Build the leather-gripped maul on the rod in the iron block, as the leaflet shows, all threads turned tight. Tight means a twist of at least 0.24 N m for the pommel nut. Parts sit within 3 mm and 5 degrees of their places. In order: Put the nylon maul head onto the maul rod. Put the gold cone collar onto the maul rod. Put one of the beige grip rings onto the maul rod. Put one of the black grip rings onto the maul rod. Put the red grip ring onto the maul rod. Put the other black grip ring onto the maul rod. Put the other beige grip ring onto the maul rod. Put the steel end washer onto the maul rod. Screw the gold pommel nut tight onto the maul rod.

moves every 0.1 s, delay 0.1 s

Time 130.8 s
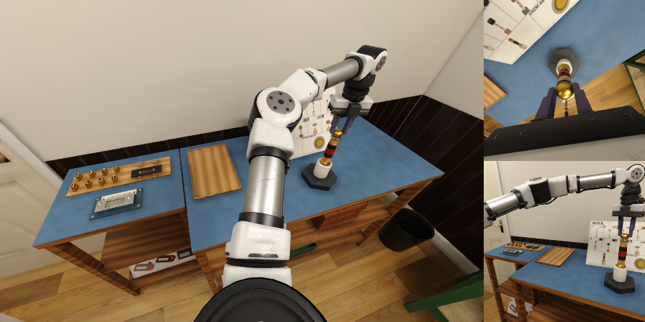C544 R585596389500600500600500493032e516547331 E513544

hold
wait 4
R500500500500521500500
R500499500500542500500
R500499500500551499500
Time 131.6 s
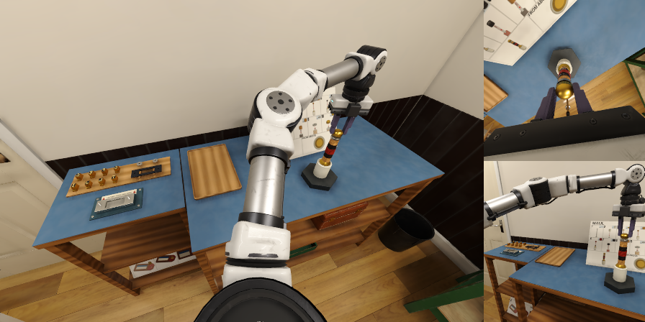C544 R585596389500600500598500483032e516547332 E513544

R500499500500552499500
R500499500500552499500
R500499500500552499500
R500499500500552499500
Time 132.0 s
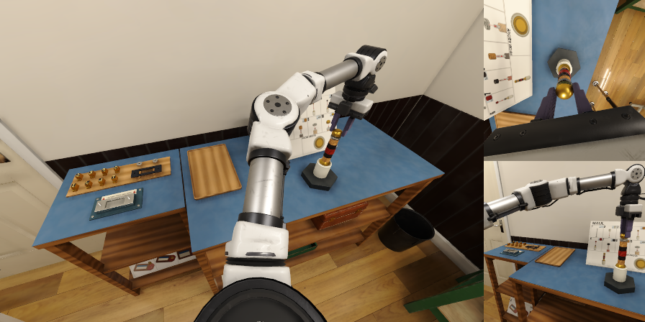C544 R585596389500600500560500420032e516550332 E513544

R500499500500552499500
R500499500500552500500
R500499500500552499500
R500499500500552499500
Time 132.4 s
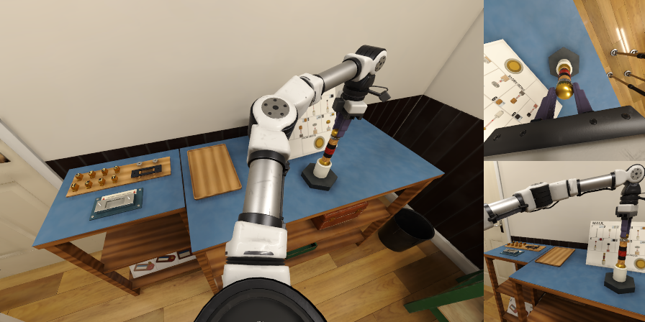C544 R585596389500600499489499401032e516552333 E513544

R499499500500552499500
R500499500501553499500
R500499500501553499500
R500499500500552499500
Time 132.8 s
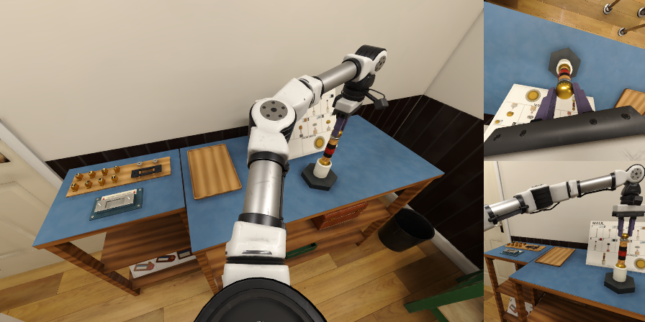C544 R585596389500600500423500436032e516553333 E513544

R500499500500552499500
R500499500500552499500
R500499500500552499500
R500499500500552499500
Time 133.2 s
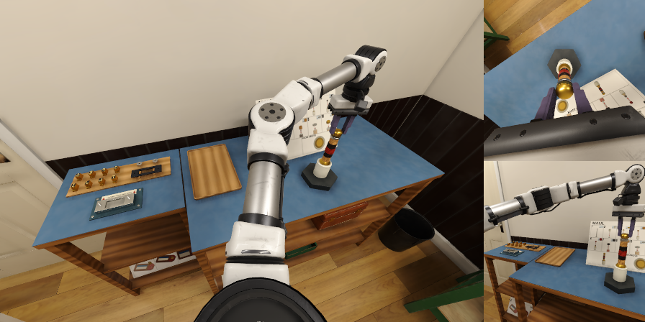C544 R585596389500600500400500507032e516554334 E513544

R501499500500549499500
R500499500500531499500
R500499500500512500500
hold
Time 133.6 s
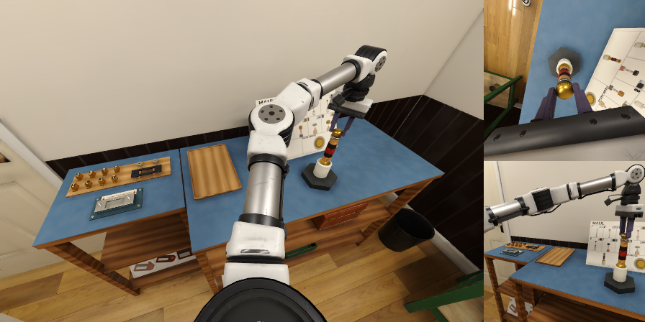C544 R585596389500600500424500565032e516556334 E513544

hold
R500499500500500500510
hold
hold
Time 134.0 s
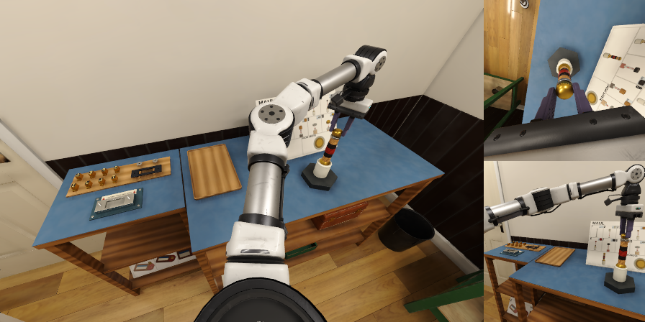C544 R585596389500600500425500567033e516556334 E513544

hold
R500501500500499500500
R500503500500492500500
R500504500500482500500
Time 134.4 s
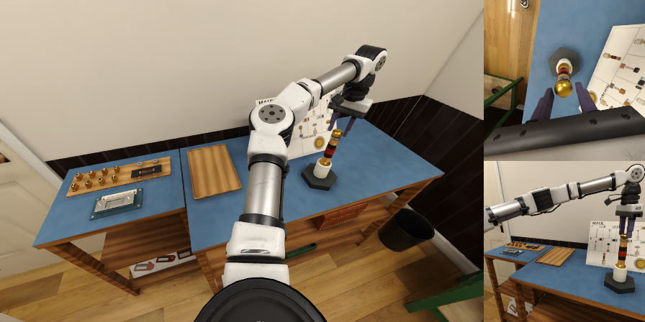C544 R585596389500600500424500565042e516555334 E513544

R500503500500467500500
R500502500500454501500
R500500500500447501500
R500500500500445501500
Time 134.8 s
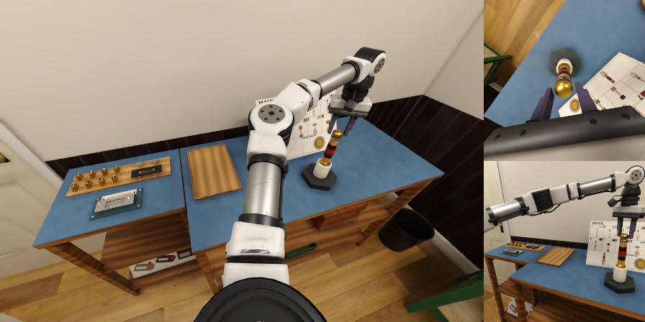C544 R585597389500600500402500518042e516555334 E513544

R500500500500445501500
R500500500500445501500
R500500500500445501500
R500500500500445500500
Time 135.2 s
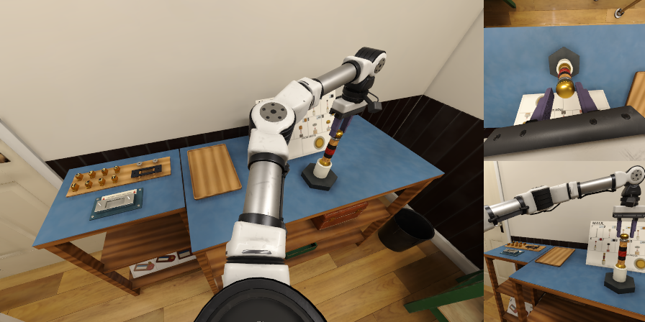C544 R585597389500600500413499450042e516554334 E513544

R500500500501445500500
R500500500500445501500
R500500500500446501500
R500500499500446501500e500492498
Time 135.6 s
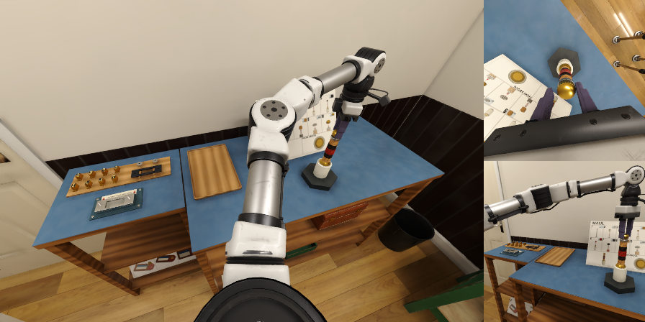C544 R585597389500600500486500401042e516553333 E513544

R500500499500445501500
R500499500500445500500
R500500500500445500500
R500500500500445501500
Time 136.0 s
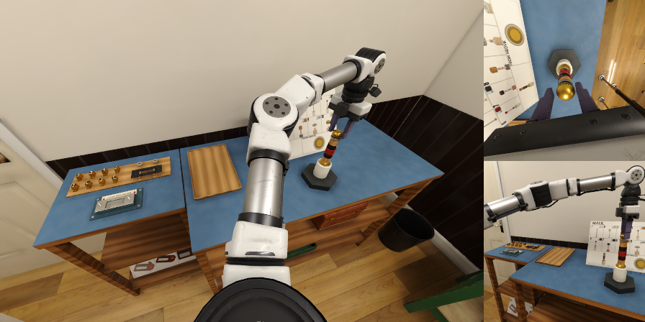C544 R585597389500600500561500420042e516550333 E513544

R500500500500445501500
R500500500500446501500
R500500500500446501500
R500500500500445501500
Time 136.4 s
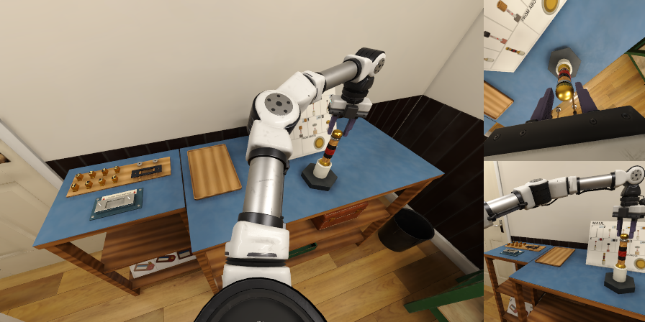C544 R585597389500600500599500488042e516548332 E513544

R500500500500445501500
R500500500500445501500
R501500500500445501500
R500500500500445501500
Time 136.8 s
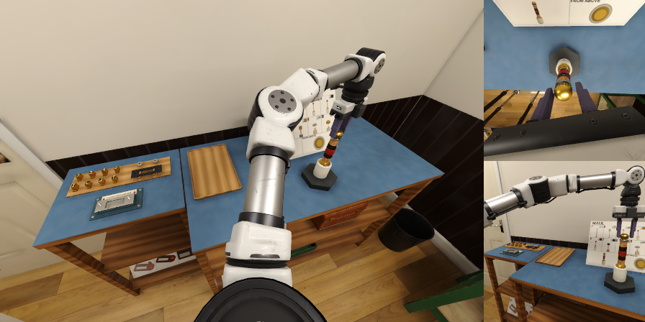C544 R585597389500600500578500563042e516546331 E513544

R500500500500445501500
R500500500500446501500
R500500500500446501500
R500500500500449501500
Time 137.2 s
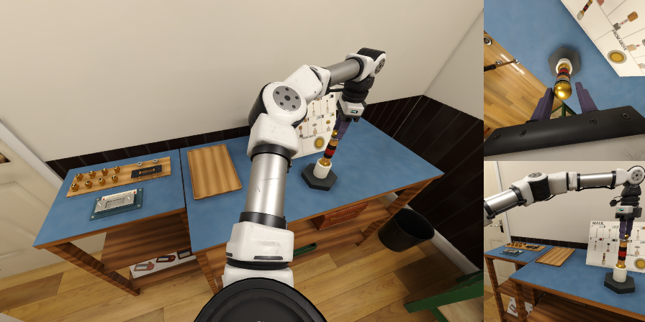C544 R585597389500600500509500600042e517544330 E513544

R500500500500467501500
R500500500500487500500
hold
R500500500500500500460
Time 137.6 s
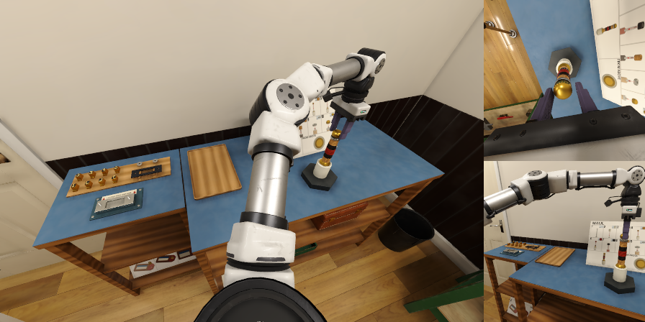C544 R585597389500600500470500595042e518543329 E513544

R500500500500501500460
R500500500500501500460
R500500500500500500460
hold
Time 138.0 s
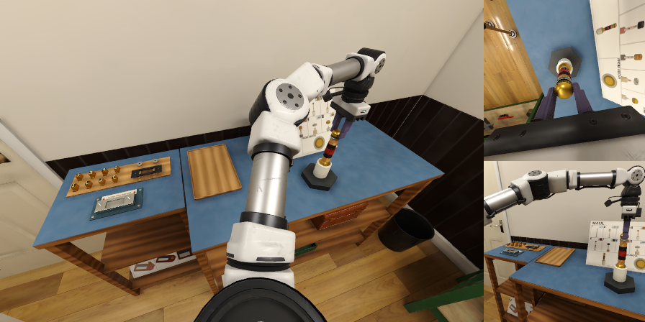C544 R585597389500600500471500596033e517543329 E513544

hold
R500500500500504500500
R500500500500523500500
R499500500500544499500
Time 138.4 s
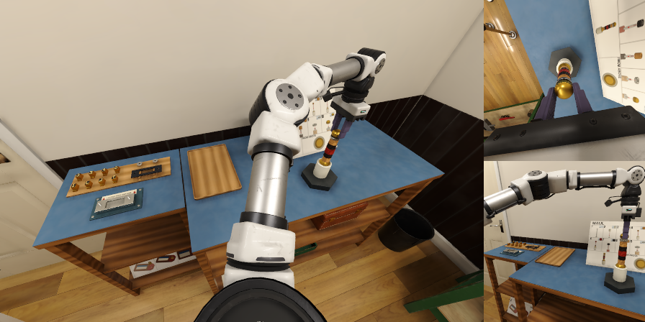C544 R585597389500600500476500597032e517543329 E513544

R499500500500554499500
R500500500500556499500
R500500500500557499500
R500500501500557499500
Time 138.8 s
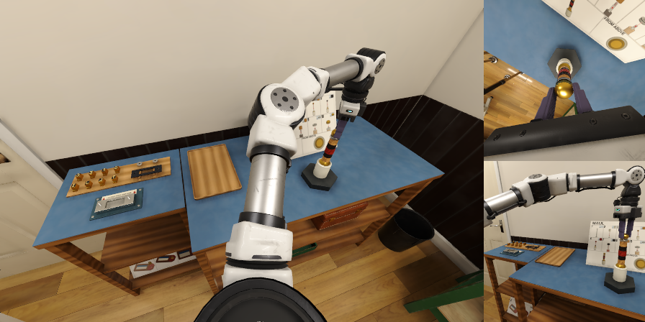C544 R585597389500600499551501586032e517545331 E513544

R500500501500556499500
R500500500501556499500
R500500500501557499500
R500500501500557499500
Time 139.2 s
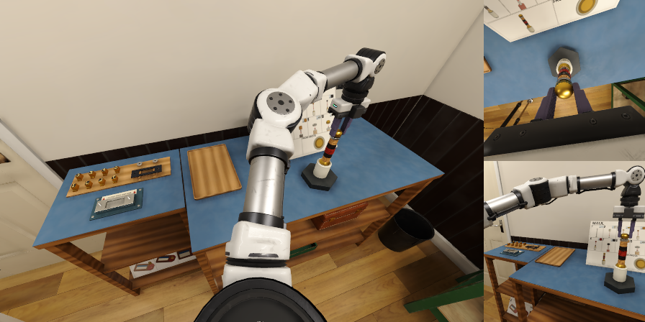C544 R585597389500600500598500521032e516548332 E513544

R501499500500556499500
R501499500500556499500
R500499500500557499500
R500499500500557499500
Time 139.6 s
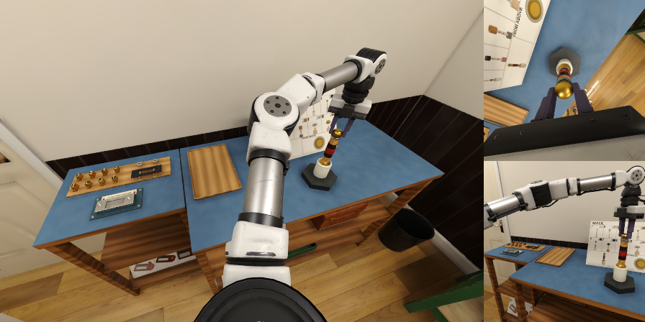C544 R585598389499600500582501443032e516550332 E513544

R500499500500557499500
R500499500499556499500
R500499500499556499500
R500499500500557499500
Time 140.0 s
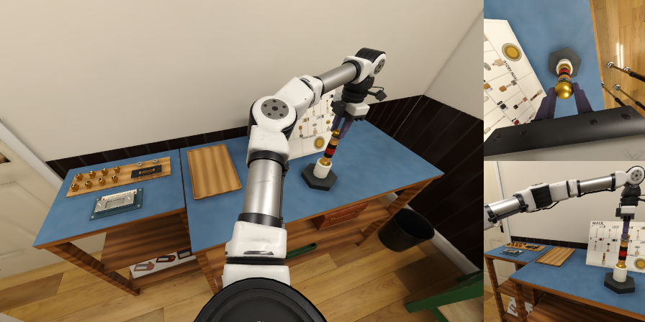C544 R585598389500600500514500401032e516552333 E513544

R500499499500557499500
R500499499500557499500
R500499500500556499500
R500499500500556499500
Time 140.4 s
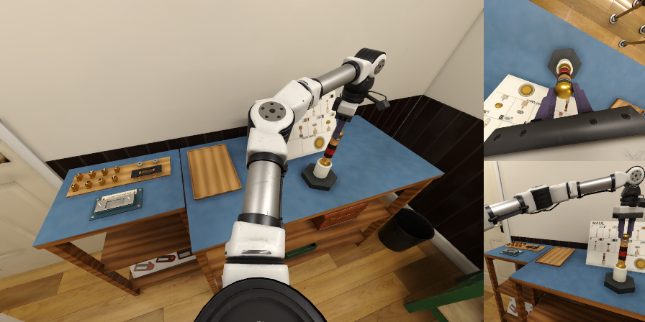C544 R585598389500600500436500423032e515554334 E513544

R500499500500557499500
R500498500500557499500
R500498500500556499500
R500498500500556500500
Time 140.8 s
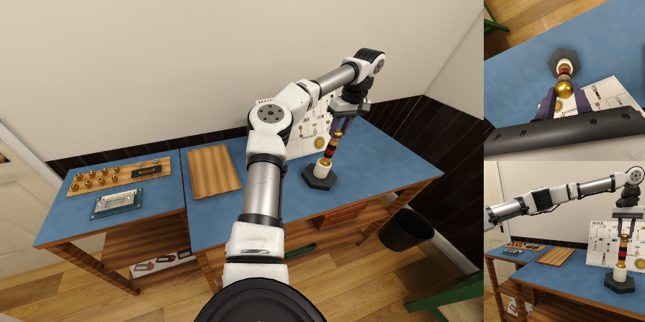C544 R585598389500600500400500494032e515555334 E513544

R500498500500557500500
R500498500500553499500
R499498500500534499500
R500498500501513500500
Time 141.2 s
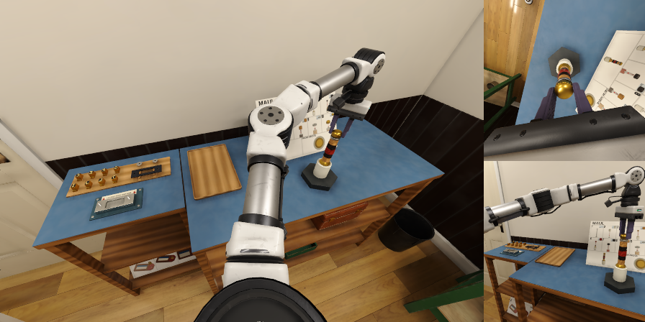C544 R585598389500600499424501565032e516557334 E513544

hold
hold
hold
R499498500500500500500
R499498500500500500510
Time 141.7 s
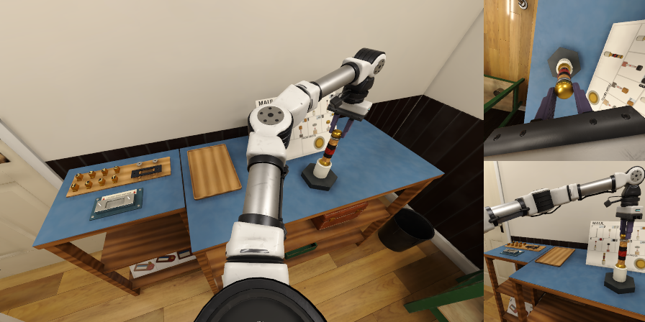C544 R585598389500600500427500569032e516557334 E513544

hold
hold
hold
hold
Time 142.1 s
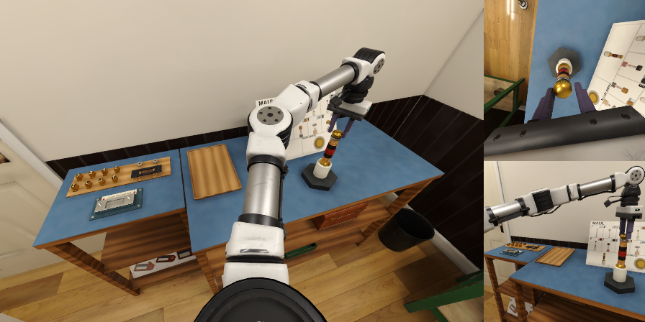C544 R585597389500600500427500569042e515557334 E513544

hold
R500501500500488500500
R500500500500466501500
R500500500500450501500
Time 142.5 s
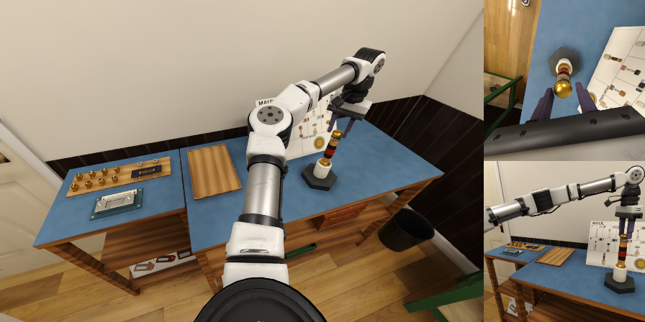C544 R585597389500600500419500559042e515556334 E513544

R501500499500444501500
R500500500500443501500
R500500500500444501500
R500500500500444500500
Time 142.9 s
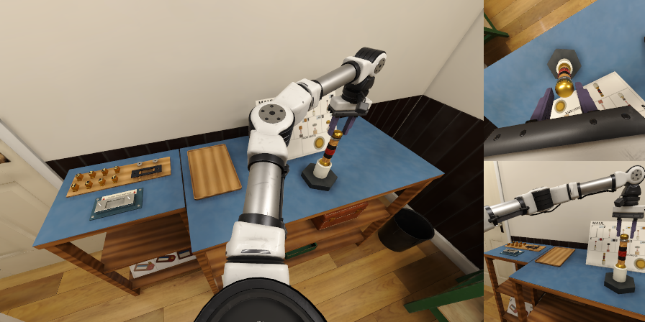C544 R585597389500600500402499482042e516555334 E513544

R500500500500444500500
R499500500500443501500
R500500500500443501500e501493498
R501500500500444501500
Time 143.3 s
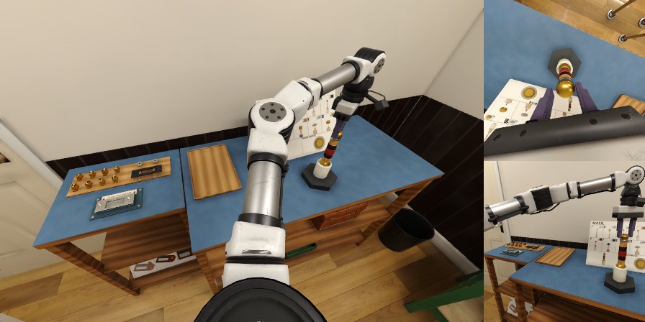C544 R585597389500600500446499416042e516554334 E513544

R500500500500444501500
R500500500500444501500
R500500500501443501500
R500500500501443501500
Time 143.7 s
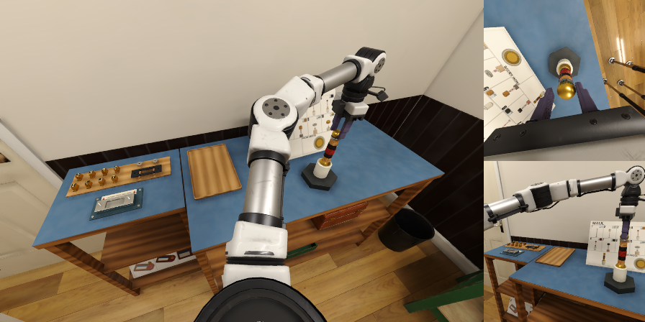C544 R585597389500600499525500403042e516551333 E513544

R500500500500444501500
R500500500500444500500
R500500499500444500500
R500500500500443501500
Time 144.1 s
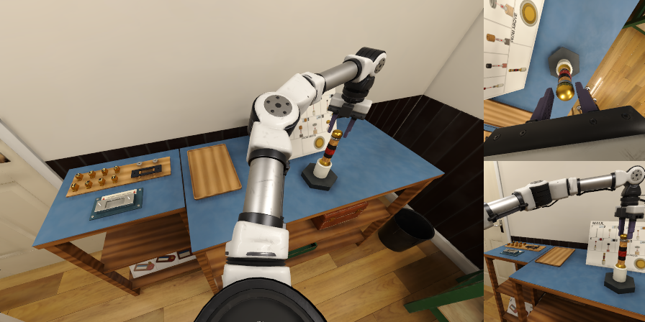C544 R585597389500600500588500452042e516550332 E513544

R500500500500443501500
R500500500500444501500
R500500500500444501500
R500500500500444501500
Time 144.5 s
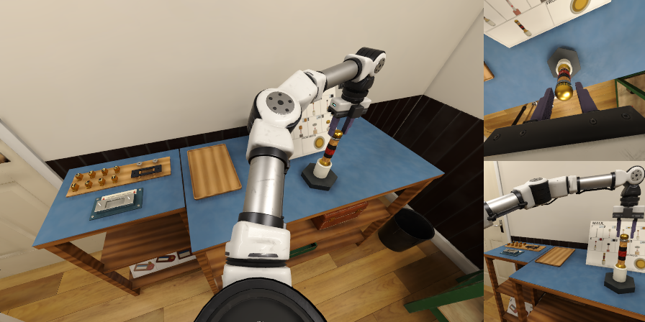C544 R585597389500600500595500532042e516548332 E513544

R500500500500444501500
R500500500500443501500
R500500500500443501500
R500500500500444501500
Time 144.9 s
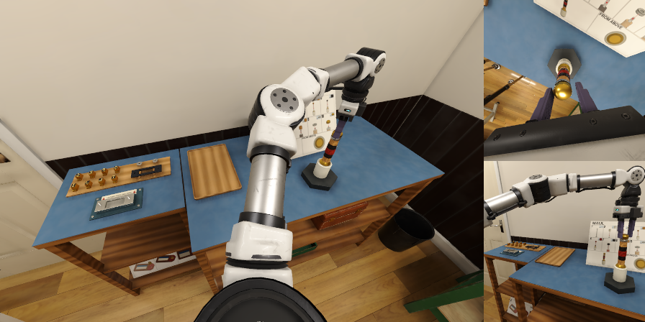C544 R585597389500600500540500591042e517545331 E513544

R500500500500444501500
R500500500500456501500
R500500500500478500500
R500500500500494500500
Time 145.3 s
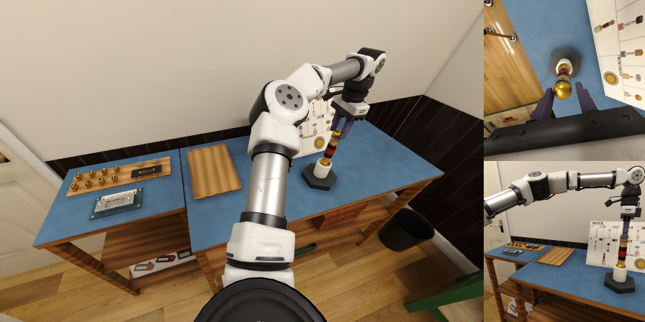C544 R585597389500600500473500596042e517543330 E513544

hold
R500500500500500500460
R500500500500500500460
R500500500500500500460
R500500500500500500463
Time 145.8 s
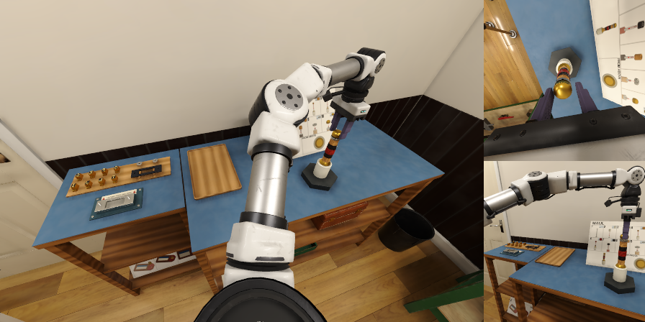C544 R585597389500600500471500596037e517543330 E513544

hold
hold
R500500500500513500500
R500500500500535500500
R500500500500550499500
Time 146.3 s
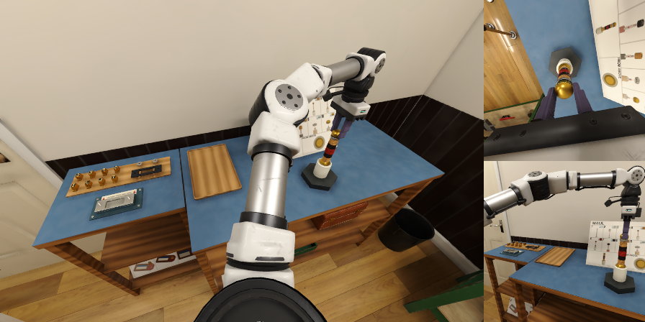C544 R585597389500600500477500597032e517543330 E513544

R500500500500555499500
R500500500500556499500
R500499501500557499500
R500499501500557499500
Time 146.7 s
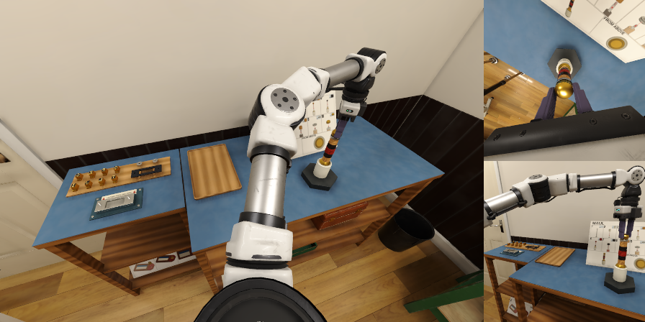C544 R585597389500600500551501586032e517546331 E513544

R500499500500557498500
R500499500500556498500
R500499500500556499500
R500499500500557499500
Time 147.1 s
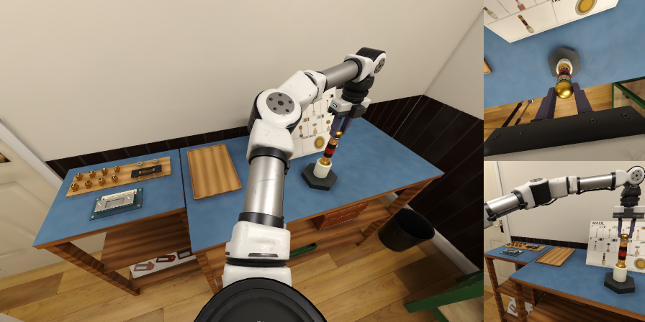C544 R585597389500600499598500521032e516548332 E513544

R500499500500557499500
R500499500500557498500
R500499500500557499500
R500499500500556499500
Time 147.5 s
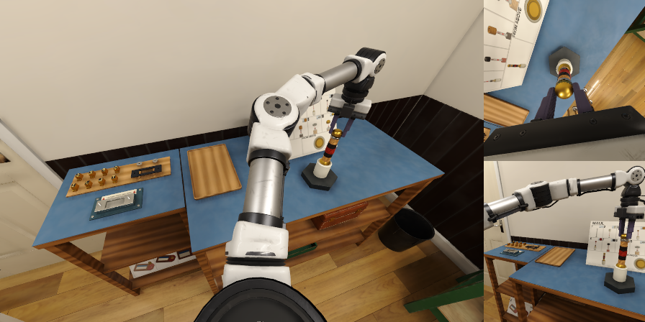C544 R585597389500600500581500442032e516550333 E513544

R500499500500556499500
R500499500500557499500
R500499500500557499500
R500499500500556499500
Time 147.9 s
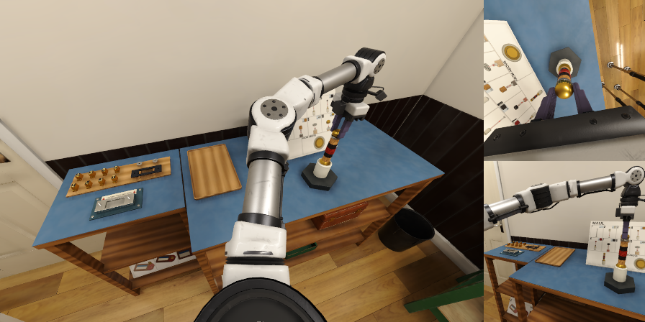C544 R585597389500600500513500401032e515552333 E513544

R500498499500556499500
R500498499500557499500
R500498500500557499500
R500498500500557499500
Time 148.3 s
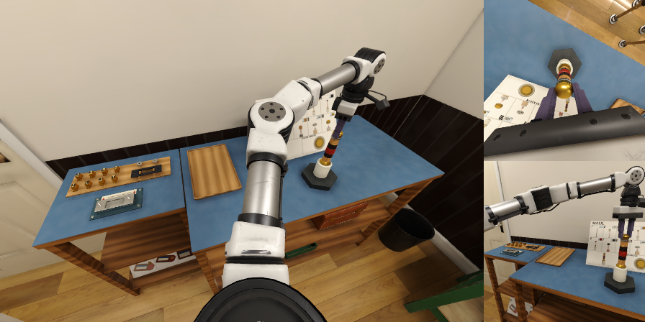C544 R585598389500600500436500423032e515554334 E513544

R500498500500556499500
R500498500500556499500
R500498500500557499500
R500498499501557499500
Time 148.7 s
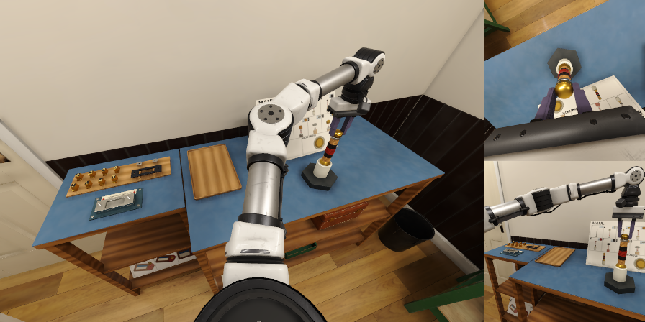C544 R585598389500600499400500495032e515556334 E513544

R500498499501556499500
R500498500500544500500
R500498500500523500500
hold
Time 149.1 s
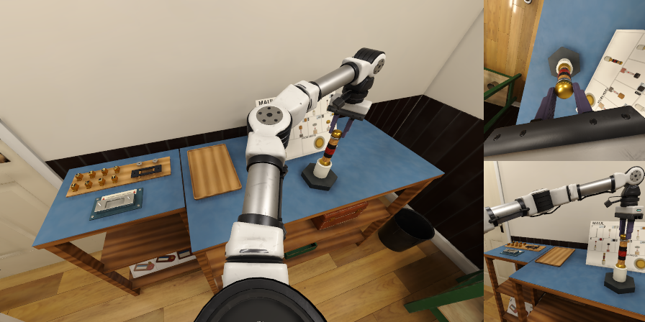C544 R585598389500600500424500565032e515557334 E513544

hold
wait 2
R499497500
R499496500
hold
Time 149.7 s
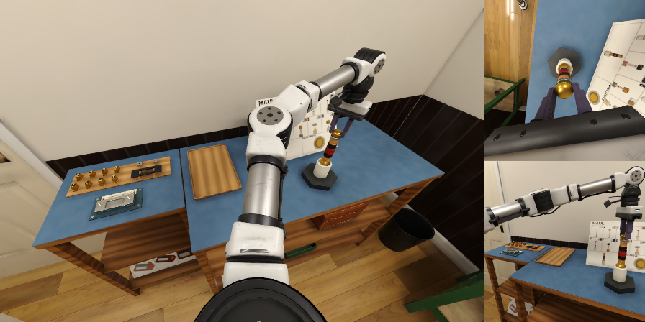C544 R585598389500600500428500569032e515557334 E513544

hold
hold
R500497499500500500510
hold
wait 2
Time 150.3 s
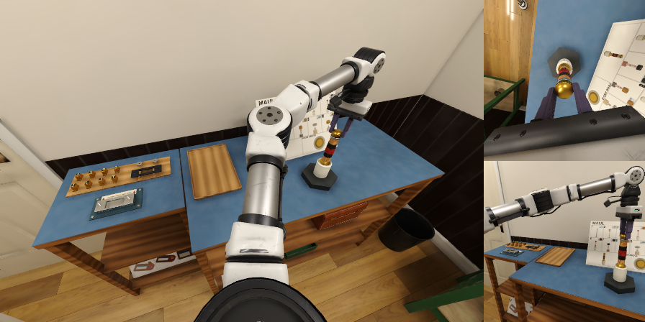C544 R585597389500600500428500569032e515557334 E513544

R500499500
hold
R500501500500488501500
R500500500500466501500
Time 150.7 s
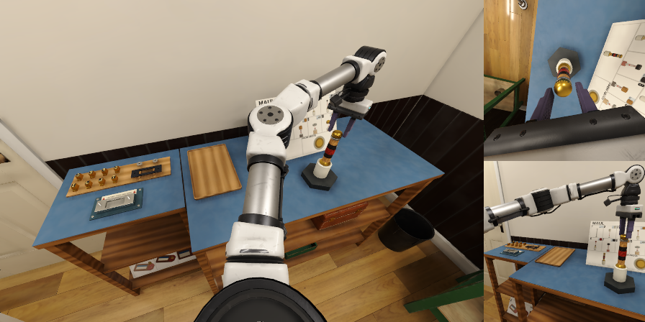C544 R585597389500600500428500569042e516556334 E513544

R500500500500450501500
R500500500500444500500
R500500500500443500500
R500500500500443501500e500493498
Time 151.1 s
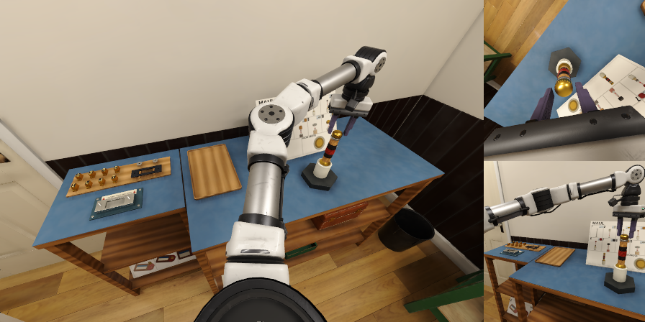C544 R585597389500600500401500514042e516555334 E513544

R500500500500444501500
R500500500500444501500
R500500500500443501500
R500500500500443501500
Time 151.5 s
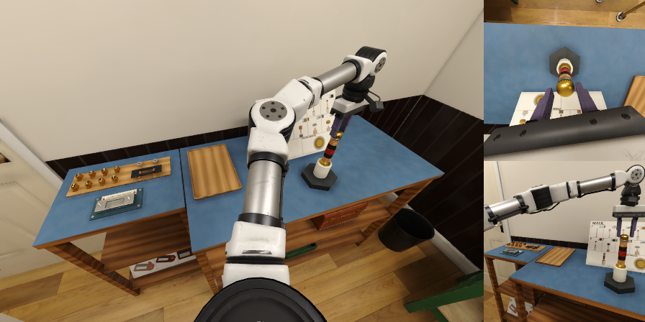C544 R585597389500600500422500437042e516553334 E513544

R500500500500444500500
R500500499500444500500
R500500500500443501500
R500500500500443501500
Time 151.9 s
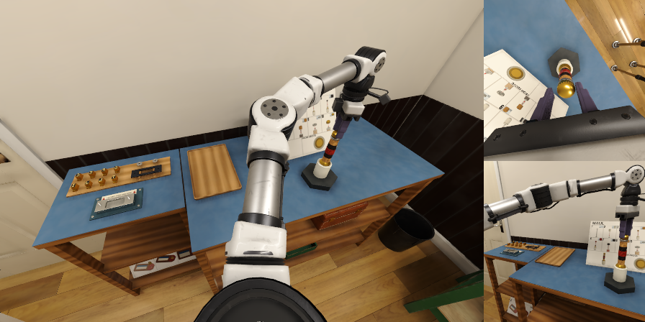C544 R585597389500600500483500401042e515552333 E513544

R500500500500444501500
R500500500500444501500
R500500500500443501500
R500500500501443501500
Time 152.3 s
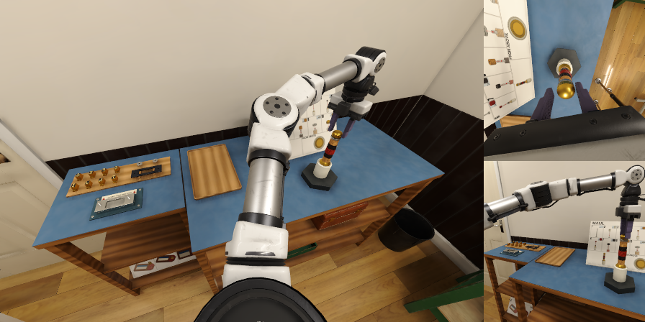C544 R585597389500600499569500428042e516550332 E513544

R500500500501444501500
R500499500500444500500
R500500500500444501500
R500500500500443501500
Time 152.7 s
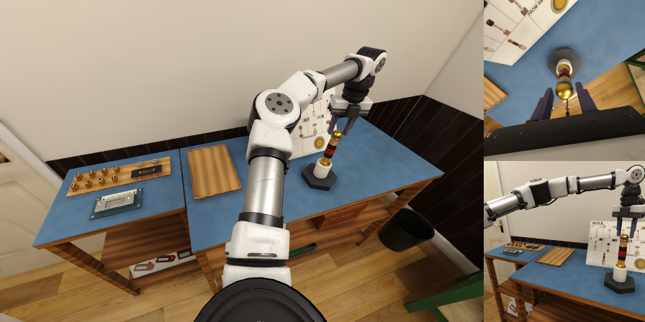C544 R585597389500600500600500502042e516548332 E513544

R501500499500443501500
R500500500500444501500
R500500500500444501500
R500500500500443501500
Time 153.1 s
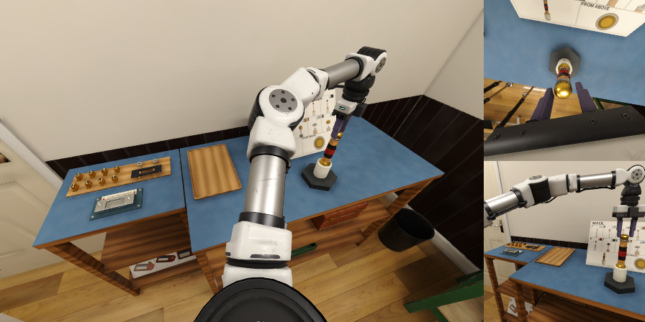C544 R585597389500600500567500575042e517546331 E513544

R500500500500443501500
R500500500500444501500
R500500500500456500500
R500500500500478500500
